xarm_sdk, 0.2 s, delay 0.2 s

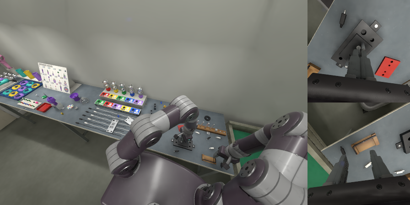R 326 -301 130, 0 1 -100, 18 98 1, 50. L 382 -59 82, -1 0 -100, 80 60 -1, 5. Base. Camera 14 28 869, 60 26 -76, 39 -92 0
right.set_servo_cartesian([326.4, -300.9, 130.1, 179.5, -0.2, 169.9])
right.set_gripper_position(456)
left.set_servo_cartesian([382.0, -58.8, 82.1, -179.6, -0.2, 126.9])
left.set_gripper_position(42)
base.move(0.0, 0.0, 0.0)

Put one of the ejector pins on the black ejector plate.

right.set_servo_cartesian([326.3, -300.7, 130.2, 179.5, -0.1, 169.9])
left.set_servo_cartesian([381.6, -59.1, 78.5, -179.6, -0.2, 126.9])
left.set_gripper_position(3)
base.move(-0.2, -0.1, 0.0)
